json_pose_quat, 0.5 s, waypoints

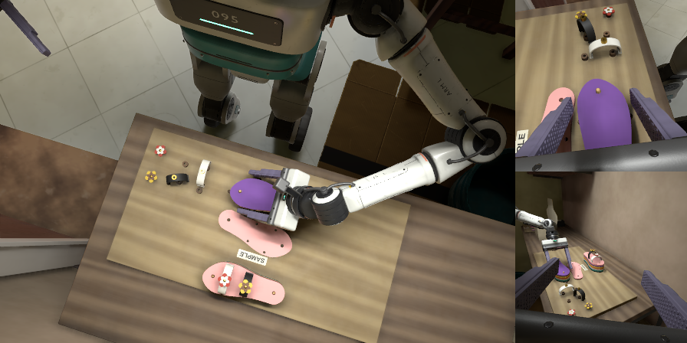R 327 -372 337, 52 84 -17, 84 -54 -10, 128. L 391 108 72, 0 -67 -75, -100 -1 0, 88. Base. Camera 491 167 1072, -15 -5 -99, -29 96 -1
{"right": {"position": [0.327, -0.372, 0.337], "rotation": [0.340, -0.687, -0.340, -0.545], "gripper": 0.128}, "left": {"position": [0.391, 0.108, 0.072], "rotation": [0.252, 0.663, -0.658, 0.252], "gripper": 0.088}, "base": [0.000, 0.000, 0.000]}

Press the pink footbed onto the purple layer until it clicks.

{"left": {"position": [0.398, 0.112, 0.091], "rotation": [0.219, 0.717, -0.610, 0.255], "gripper": 0.092}}
